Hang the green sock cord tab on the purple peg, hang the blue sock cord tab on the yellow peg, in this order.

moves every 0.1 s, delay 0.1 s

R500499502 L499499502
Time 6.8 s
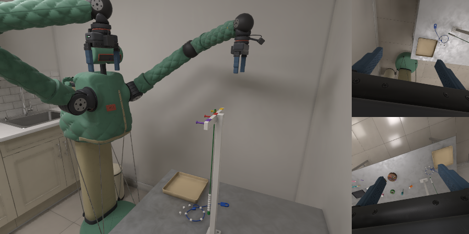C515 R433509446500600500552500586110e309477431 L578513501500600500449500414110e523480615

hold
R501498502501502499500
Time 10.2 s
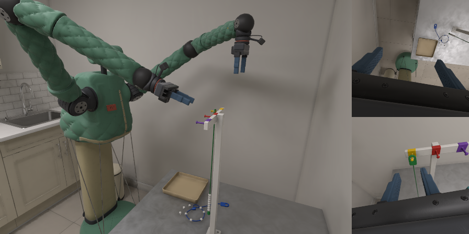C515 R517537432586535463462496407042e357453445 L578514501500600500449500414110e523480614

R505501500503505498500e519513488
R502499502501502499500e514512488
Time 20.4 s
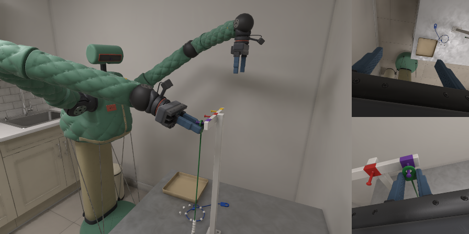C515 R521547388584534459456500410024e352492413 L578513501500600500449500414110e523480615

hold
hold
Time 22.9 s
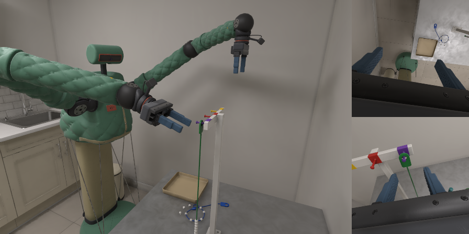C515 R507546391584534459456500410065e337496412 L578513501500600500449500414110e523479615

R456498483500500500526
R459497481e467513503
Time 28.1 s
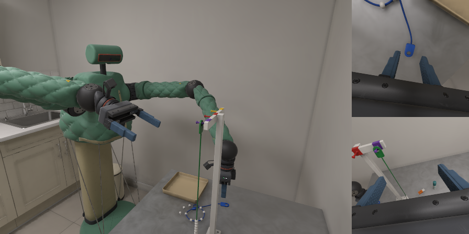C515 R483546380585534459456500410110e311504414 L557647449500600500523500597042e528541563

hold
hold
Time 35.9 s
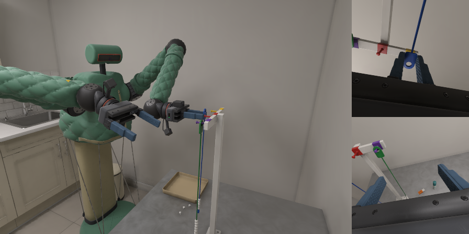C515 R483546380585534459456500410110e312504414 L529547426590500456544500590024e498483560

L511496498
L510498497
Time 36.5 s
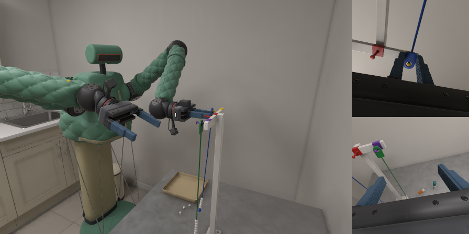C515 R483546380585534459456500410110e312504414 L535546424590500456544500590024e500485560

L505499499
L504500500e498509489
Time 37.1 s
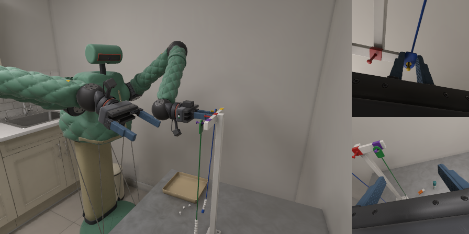C515 R483546380585534459456500410110e312504414 L537547423590500456544500590024e500486559

hold
hold
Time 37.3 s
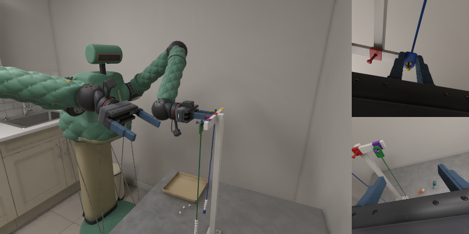C515 R483546380585534459456500410110e312504414 L537547423590500456544500590024e500486559

hold
hold
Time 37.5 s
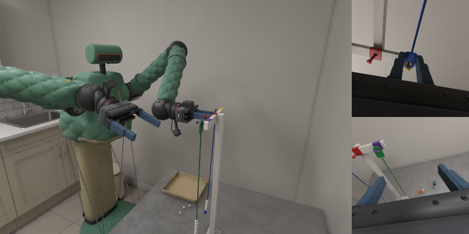C515 R483546381585534459456500410110e312504414 L537547423590500456544500590024e500486559

hold
hold
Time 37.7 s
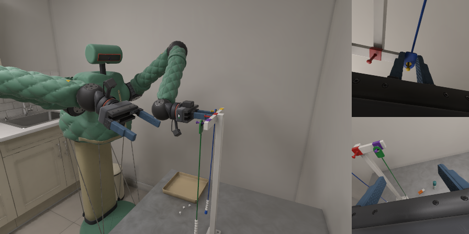C515 R483546381585534459456500410110e312504414 L537547423590500456544500590024e500486559

hold
hold
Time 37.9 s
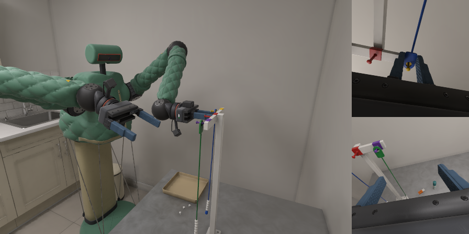C515 R483546380585534459456500410110e312504414 L537547423590500456544500590024e500486559

hold
hold
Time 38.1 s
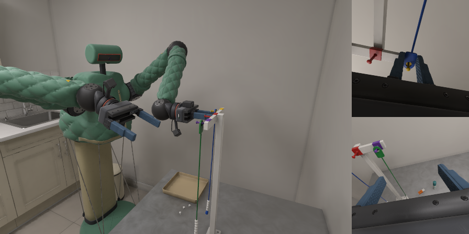C515 R483546380585534459456500410110e312504414 L537547423590500456544500590024e500486559

hold
hold
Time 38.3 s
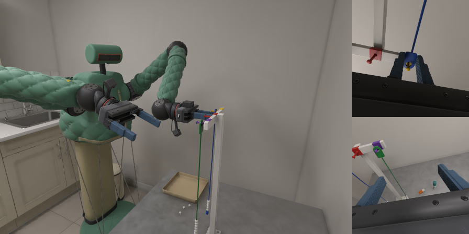C515 R483546381585534459456500410110e312504414 L537547423590500456544500590024e500486559

hold
hold
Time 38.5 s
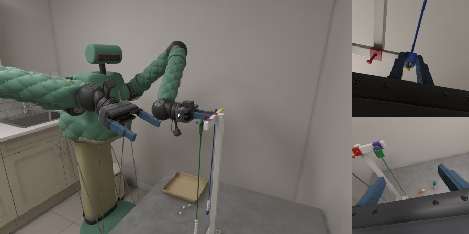C515 R483546380585534459456500410110e312504414 L537547423590500456544500590024e500486559

hold
hold
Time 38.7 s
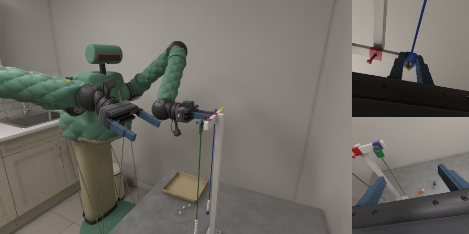C515 R483546380585534459456500410110e312504414 L537547423590500456544500590024e500486559

L500498502500500500518
hold
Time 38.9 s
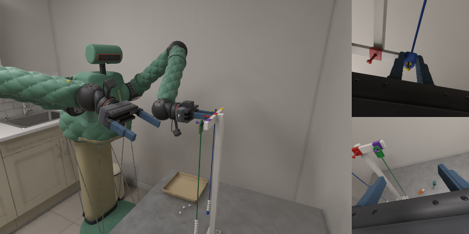C515 R483546380585534459456500410110e312504414 L537547423590500456544500590024e500486559

hold
hold
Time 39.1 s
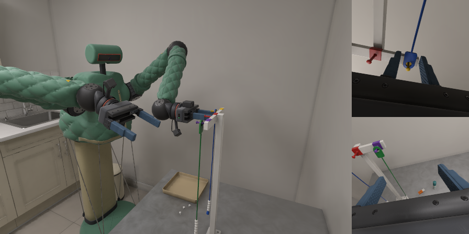C515 R483546380585534459456500410110e312504414 L537547423590500456544500590042e500486559

hold
L499499502
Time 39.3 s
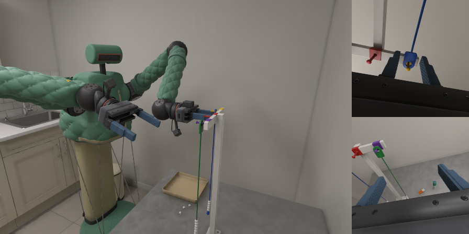C515 R483546381585534459456500410110e312504414 L537547423590500456544500590042e500486559

L497499503
L492498505
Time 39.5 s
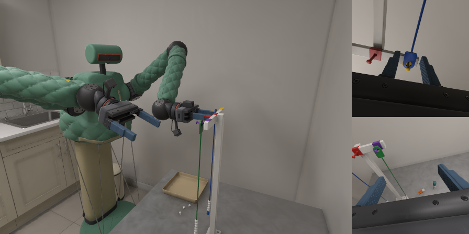C515 R483546381585534459456500410110e312504414 L537547423590500456544500590042e500486559

L486497509
L478497513
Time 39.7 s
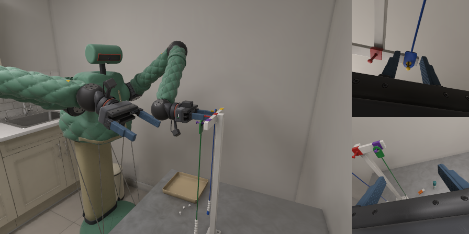C515 R483546380585534459456500410110e312504414 L536547423590500456544500590042e500485559

L472496516500500500540e493497496
L469496517500500500540e490495495
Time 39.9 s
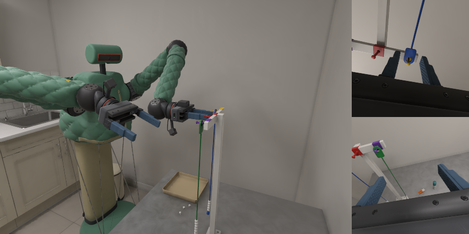C515 R483546380585534459456500410110e312504414 L531547425590500456544500590042e500484560

L469496517500500500540e491496495
L473497516500500500540e493498494
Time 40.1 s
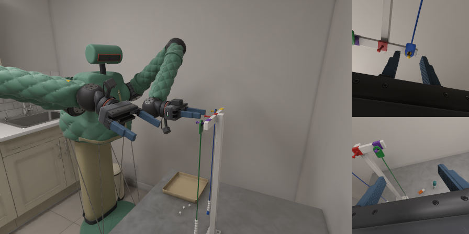C515 R483546381585534459456500410110e312504414 L525546429590500456544500590048e497481561

L478497513500499500540
L486498509
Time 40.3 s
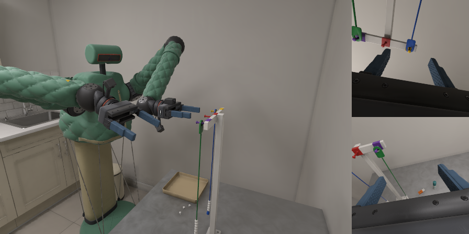C515 R483546381585534459456500410110e312504414 L519546432590500456544500590088e496479562

L493499505
hold
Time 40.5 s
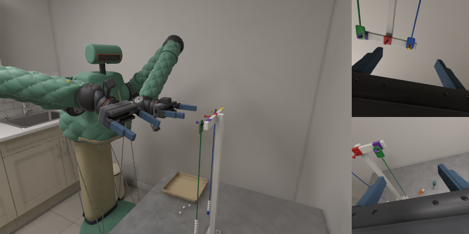C515 R483546381585534459456500410110e312504414 L515546433590500457543500590109e495478561

hold
hold
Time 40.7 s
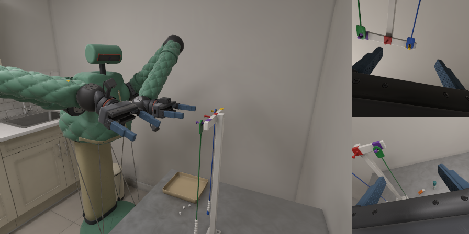C515 R483546380585534459456500410110e312504414 L515546433590500457543500590109e495478561

hold
hold
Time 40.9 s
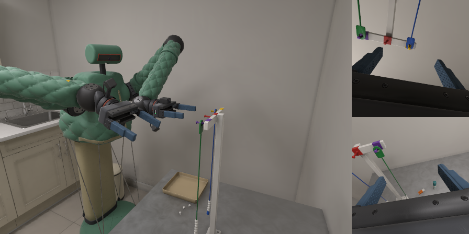C515 R483546380585534459456500410110e312504414 L515546433590500457543500590109e495478561

hold
hold
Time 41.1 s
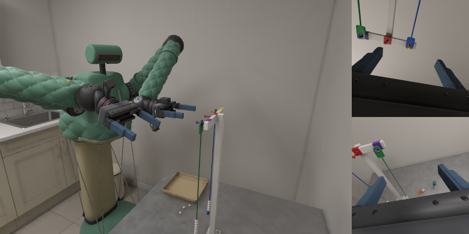C515 R483546381585534459456500410110e312504414 L515546433590500457543500590109e495478561

hold
hold
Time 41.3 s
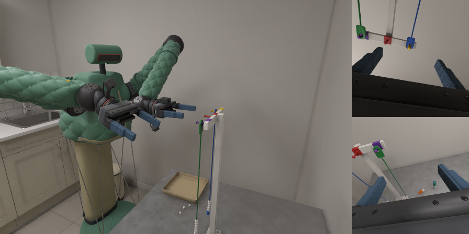C515 R483546381585534459456500410110e312504414 L515546433590500457543500590109e495478561

done
